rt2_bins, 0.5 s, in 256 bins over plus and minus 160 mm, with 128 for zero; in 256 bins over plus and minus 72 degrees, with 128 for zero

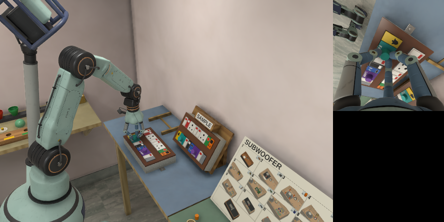R 361 202 876, 2 0 -100, 99 12 2, 16, tips 0 -26 146, 9 6 147, -9 6 146. Base. Camera 60 -991 1735, 31 80 -51, 93 -38 -2

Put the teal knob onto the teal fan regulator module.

0 128 128 128 128 128 128 198 128 108 130 132 132 129 125 133 130 128 128 128
